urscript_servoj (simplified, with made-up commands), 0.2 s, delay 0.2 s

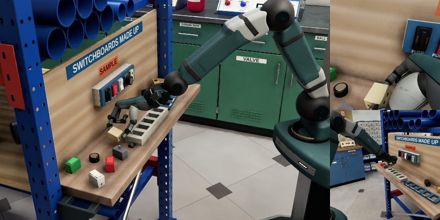R joints 15 22 109 -8 45, 690 -131 911, 53 30 -79, 64 -75 15, 21, tips 15 21 124, 15 70 125, 7 44 65. Torso joints 470. Base. Camera 910 936 1551, -30 -83 -47, -94 34 -1
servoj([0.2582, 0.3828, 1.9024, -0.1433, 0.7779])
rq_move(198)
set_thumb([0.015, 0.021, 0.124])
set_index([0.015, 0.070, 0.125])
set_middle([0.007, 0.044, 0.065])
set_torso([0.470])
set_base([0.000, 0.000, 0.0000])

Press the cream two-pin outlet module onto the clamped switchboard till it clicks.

servoj([0.2494, 0.3961, 1.8447, -0.0828, 0.4950])
rq_move(237)
set_thumb([0.017, 0.043, 0.119])
set_index([0.019, 0.049, 0.120])
set_middle([0.007, 0.045, 0.063])
